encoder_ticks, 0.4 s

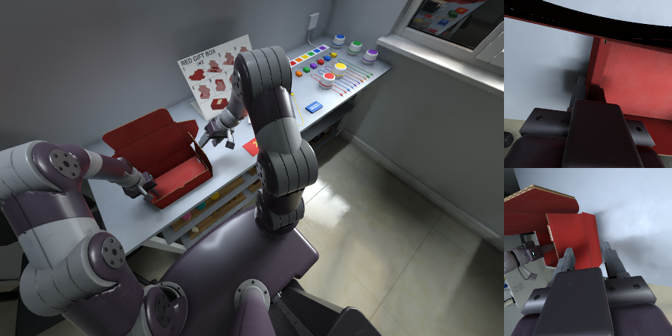R joints 19 8 35 104 65 40 -65, 459 -187 141, 37 49 -79, -3 -84 -54, 54. L joints -11 42 5 105 0 23 10, 473 109 26, 7 -1 -100, -3 -100 1, 13. Torso joints 632. Base. Camera -6 -44 711, 39 -32 -86, -63 -78 0
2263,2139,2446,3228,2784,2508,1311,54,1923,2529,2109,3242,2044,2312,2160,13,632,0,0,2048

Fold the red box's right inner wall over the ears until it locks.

2159,2115,2476,3241,2848,2424,1319,69,1922,2531,2110,3241,2041,2313,2162,0,632,0,0,2048
